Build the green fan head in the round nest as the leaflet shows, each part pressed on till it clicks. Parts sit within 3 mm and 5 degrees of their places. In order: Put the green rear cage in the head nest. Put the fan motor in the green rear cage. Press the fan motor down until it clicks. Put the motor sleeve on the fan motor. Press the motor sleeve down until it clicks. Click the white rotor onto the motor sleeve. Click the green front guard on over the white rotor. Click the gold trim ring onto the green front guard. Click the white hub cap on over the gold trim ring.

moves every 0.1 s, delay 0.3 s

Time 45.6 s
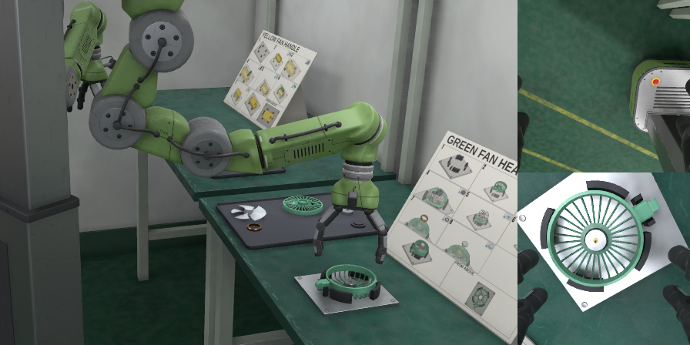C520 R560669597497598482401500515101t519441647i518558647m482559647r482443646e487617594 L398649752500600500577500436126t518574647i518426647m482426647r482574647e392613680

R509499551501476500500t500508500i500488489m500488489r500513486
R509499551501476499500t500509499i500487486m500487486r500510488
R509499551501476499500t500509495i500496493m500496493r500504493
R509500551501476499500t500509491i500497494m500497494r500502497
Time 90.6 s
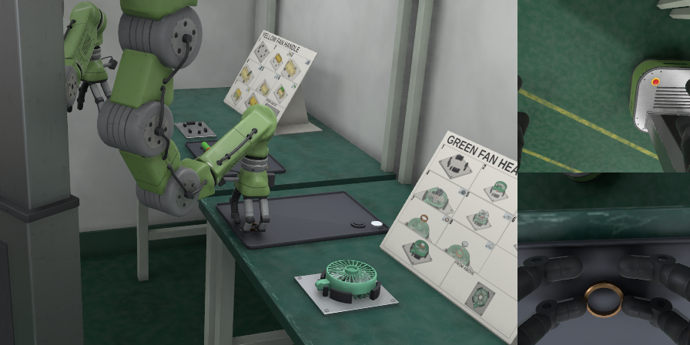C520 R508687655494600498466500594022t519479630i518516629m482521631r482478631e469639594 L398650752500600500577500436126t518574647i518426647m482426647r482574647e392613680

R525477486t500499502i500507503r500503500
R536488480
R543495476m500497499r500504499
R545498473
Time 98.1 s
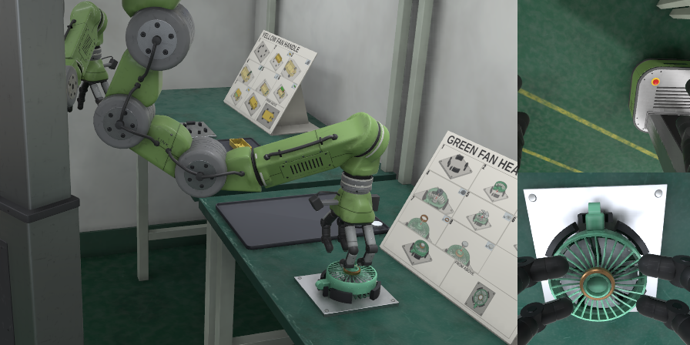C520 R556667591494600498466500594048t519468631i518532631m482533631r482468631e485624590 L399649752500600500577500436126t518574647i518426647m482426647r482574647e392613680

R505499549t500507497i500490496m500490496r500510496
R507499548t500501500i500499500m500499500r500501500
R510499547t500498501i500504502m500503502r500497502
R513500545m500506502
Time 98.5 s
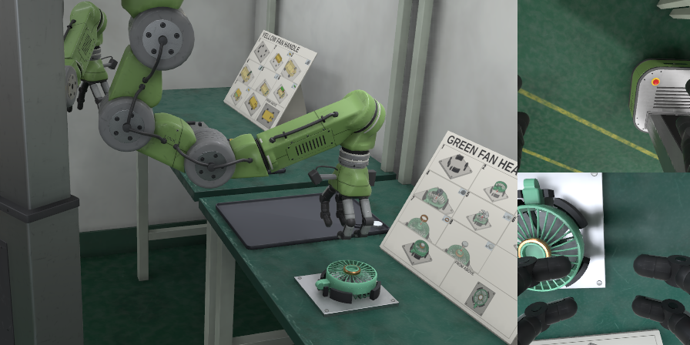C520 R557664611494600497466501594039t519472630i518527629m482527629r482473629e489623595 L398649752500600500577500436126t518574647i518426647m482426647r482574647e392613680

R515500544i500504501
R519499544m500501500
R522499543r500499500
R524500542
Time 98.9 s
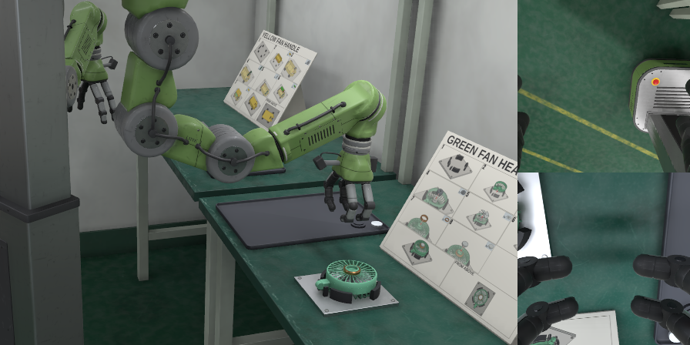C520 R561664629493600497466501594043t519470631i518529631m482530631r482471631e495623601 L398649752500600500577500436126t518574647i518426647m482426647r482574647e392613680

R526503541
R527508538
R527514535
R522521527
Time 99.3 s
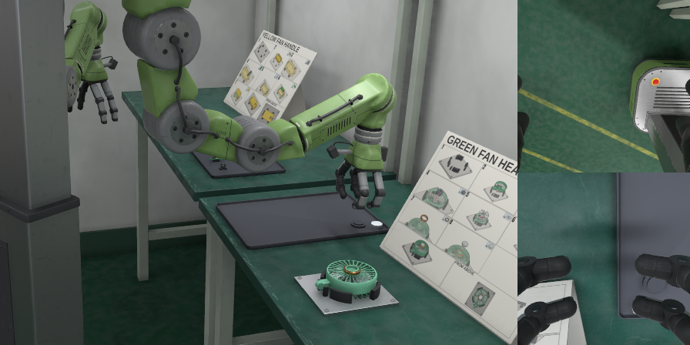C520 R571665651493600497466501594045t519470631i518530631m482530631r482470631e510620615 L398649752500600500577500436126t518574647i518426647m482426647r482574647e392613680

R515525518
R508524509
R504519503
R501512500
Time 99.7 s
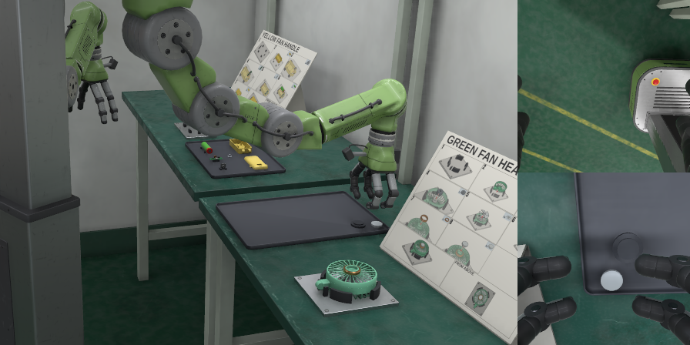C520 R580673662492600496466501594045t519470631i518530631m482530631r482470631e518616623 L399649752500600500577500436126t518574647i518426647m482426647r482574647e392613680

hold
hold
hold
R499501499t500503500i500498500m500498500r500503500
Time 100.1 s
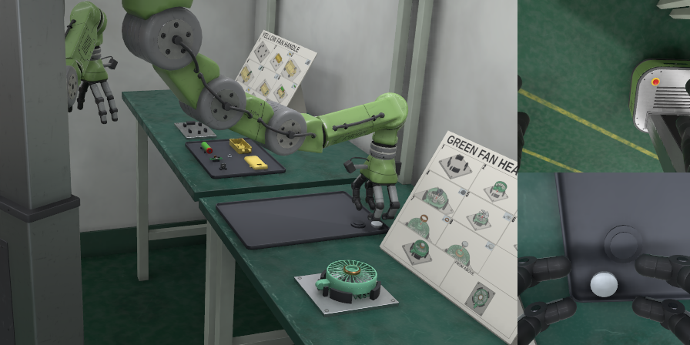C520 R581680665493600498466500594045t519470631i518530631m482530631r482470631e520616624 L398649752500600500577500436126t518574647i518426647m482426647r482574647e392613680

R499504499t500506500i500495500m500495500r500505500
R499506499i500495500m500495500r500505500
R499507499t500500499i500499499m500499499r500501499
R499507499t500502499i500495498m500495498r500505498
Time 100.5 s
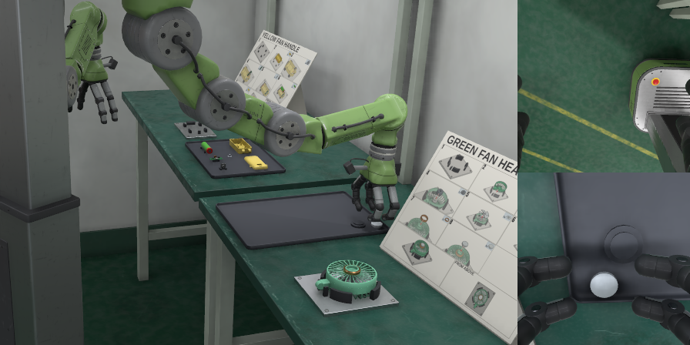C520 R581681665494600498466500594040t519472631i518529631m482528631r482472631e520616624 L398649752500600500577500436126t518574647i518426647m482426647r482574647e392613680

R498507499t500499500i500498500m500498500r500502500
R499506499i500497500m500497500r500503500
R499504500t500505498i500491497m500491497r500509497
Rt500501500i500498500m500498500r500502500
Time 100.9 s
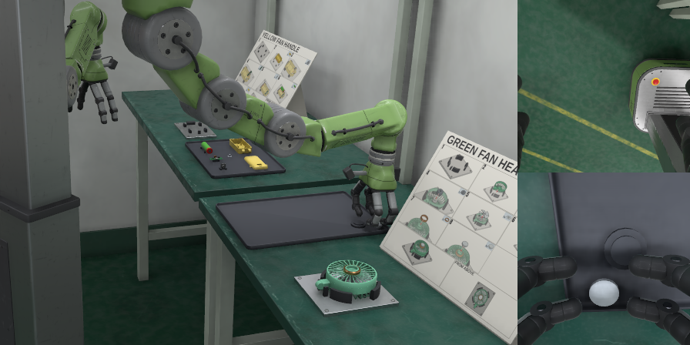C520 R581684665494600498466500594033t519475630i518524630m482524629r482476630e520617624 L398649752500600500577500436126t518574647i518426647m482426647r482574647e392613680

R499500499t500501500i500502501m500502501r500498501
hold
R499499499
hold
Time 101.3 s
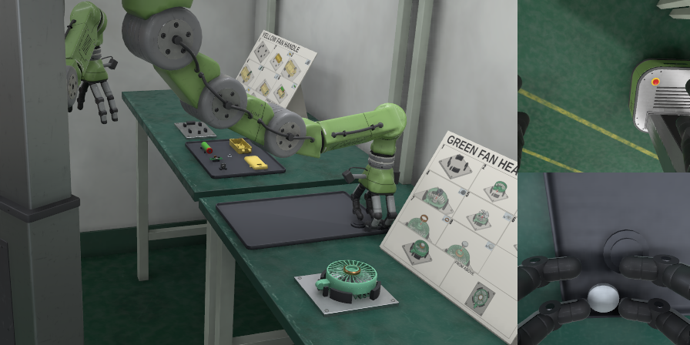C520 R581685665494600498466500594028t519476630i518521629m482520629r482480630e520617624 L398649752500600500577500436126t518574647i518426647m482426647r482574647e392613680

hold
R499500499t500505500i500495500m500495500r500505500
R499501499
Rt500505500i500495500r500505500
Ri500495500m500495500r500505500
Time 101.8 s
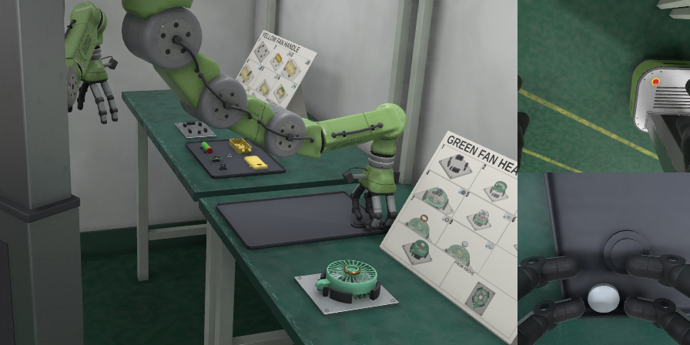C520 R581685665494600498466500594032t519476630i518524630m482524630r482477631e520617624 L398649752500600500577500436126t518574647i518426647m482426647r482574647e392613680

Rt500502500
Rt500502500m500500501r500501500
Rt500499500m500498499r500503499
Rt500502498i500494497m500493496r500508496
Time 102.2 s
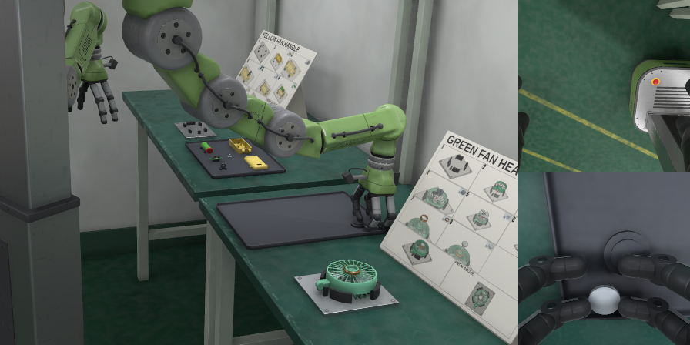C520 R581686665494600498466500594019t519482630i518517631m482518631r482482631e520617624 L398649752500600500577500436126t518574647i518426647m482426647r482574647e392613680

Rt500505497i500489494m500487493r500514493
R499498499t500508495i500486491m500483490r500518490
R499491499i500490494
R498483498t500497503i500509505m500497499r500502499
R494473493m500497500
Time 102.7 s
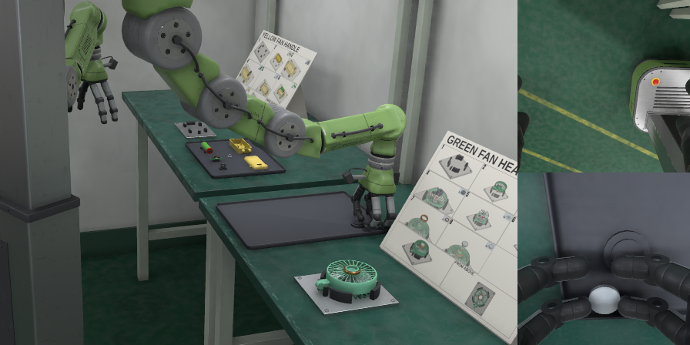C520 R581686665494600498466500594007t519486628i518509627m482519631r482482631e520617624 L398649752500600500577500436126t518574647i518426647m482426647r482574647e392613680

R489466486m500496499r500503499
R480468474r500504499
R473475464m500495499
R470485458
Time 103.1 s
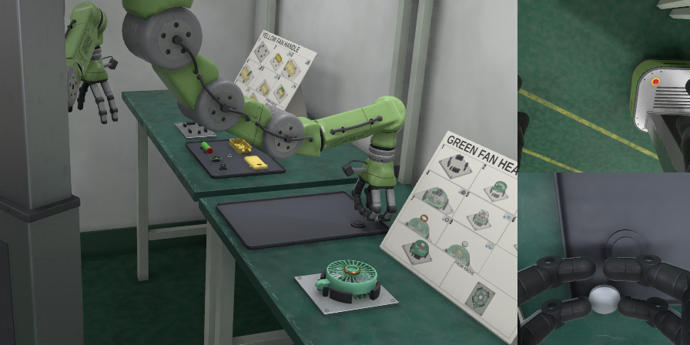C520 R580677663494600498466500594012t519485630i518513629m482518631r482482631e517619622 L399649752500600500577500436126t518574647i518426647m482426647r482574647e392613680

R470492455r500505498
R472497453m500495498
R475500452m500494497r500506497
R479501450
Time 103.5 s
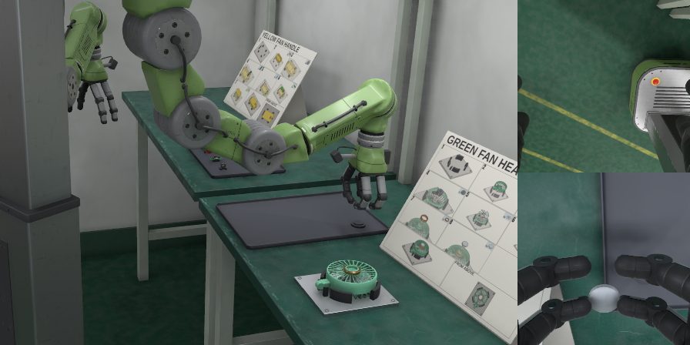C520 R569668647495600499466499594016t519484630i518516630m482518632r482482632e505625610 L398649752500600500577500436126t518574647i518426647m482426647r482574647e392613680

R482500449r500507497
R485500447m500493496
R488501446
R492501445r500508496
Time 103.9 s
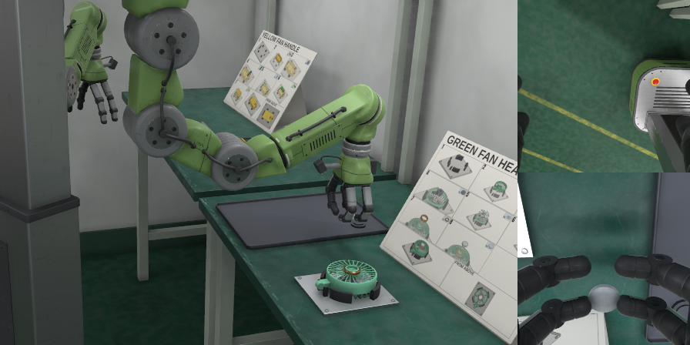C520 R560667626495600499466499594016t519484630i518516630m482518632r482482632e493627599 L398649752500600500577500436126t518574647i518426647m482426647r482574647e392613680

R494501446m500492496
R496501450m500492495
R497503456r500509495
R499508468m500491495r500510495
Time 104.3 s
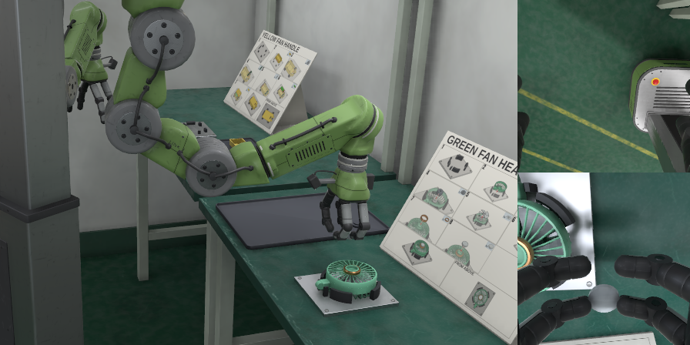C520 R556667603494600499466499594016t519484630i518516630m482518632r482482632e487627592 L398649752500600500577500436126t518574647i518426647m482426647r482574647e392613680

R499513481
R500509492m500490495
R499503497r500511494
hold
